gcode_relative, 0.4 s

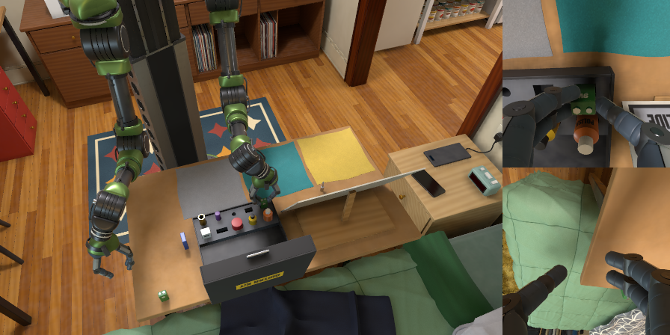R 520 -551 86, 31 -3 -95, 9 100 0, 41, tips 0 -30 146, 12 29 147, -12 29 147. L 606 -20 65, 4 -8 -100, 51 86 -5, 18, tips 0 17 145, 12 -15 146, -12 -20 147. Base. Camera 1204 -511 1198, -51 38 -77, 63 78 -4

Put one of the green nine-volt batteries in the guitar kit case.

T1 G91 G1 X0.0 Y0.0 Z0.0 A0.0 B0.0 C0.0 S41.6
T2 G91 G1 X-0.3 Y0.1 Z-6.4 A0.0 B0.0 C0.0 S2.7
